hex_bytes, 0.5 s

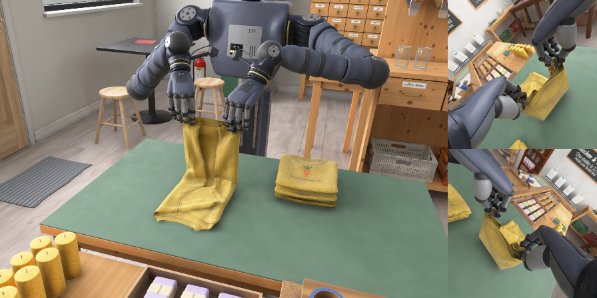R -85 378 1006, 9 100 1, 11 0 -99, 0, tips 16 47 121, 20 59 126, 4 55 124, -13 51 122, -28 53 109. L 42 381 964, -7 100 5, 64 1 77, 0, tips 14 -51 120, 24 -57 126, 3 -57 126, -13 -49 122, -28 -51 110. Base. Camera 583, 1 43 91, 100 -3 0

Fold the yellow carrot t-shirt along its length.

7249CD87984B803803FFF8008008008008008008008008008008008008008008007386468737AB8037E6FFF800800800800800800800800800800800800800800800800800800
